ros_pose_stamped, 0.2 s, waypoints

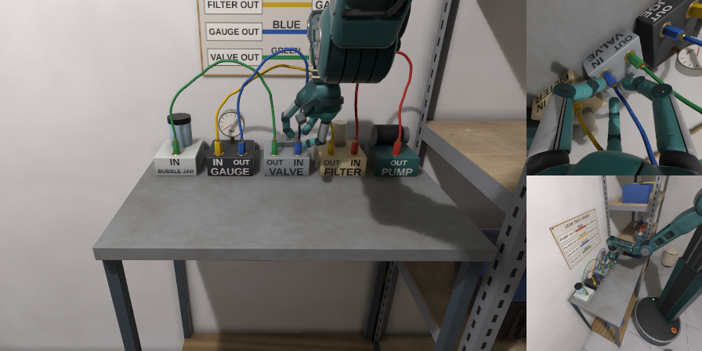R 473 -342 101, 51 -12 -85, 83 -19 52, 29, tips 0 -24 152, 20 11 152, -20 11 152. Base. Camera -38 253 384, 66 -61 -45, -68 -73 0
pose: {position: {x: 0.4729, y: -0.3425, z: 0.1009}, orientation: {x: 0.753, y: 0.600, z: 0.169, w: 0.212}}
gripper: {position: 0.0294}
thumb: {thumb_x: 0.0000, thumb_y: -0.0236, thumb_z: 0.1525}
index: {index_x: 0.0198, index_y: 0.0114, index_z: 0.1521}
middle: {middle_x: -0.0195, middle_y: 0.0113, middle_z: 0.1520}
base: {forward: 0.0000, left: 0.0000, turn_left: 0.000}

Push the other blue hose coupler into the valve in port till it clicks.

pose: {position: {x: 0.4565, y: -0.3394, z: 0.1058}, orientation: {x: 0.741, y: 0.589, z: 0.204, w: 0.251}}
gripper: {position: 0.0289}
thumb: {thumb_x: 0.0000, thumb_y: -0.0225, thumb_z: 0.1528}
index: {index_x: 0.0201, index_y: 0.0115, index_z: 0.1523}
middle: {middle_x: -0.0194, middle_y: 0.0114, middle_z: 0.1519}
base: {forward: 0.0001, left: 0.0000, turn_left: 0.000}
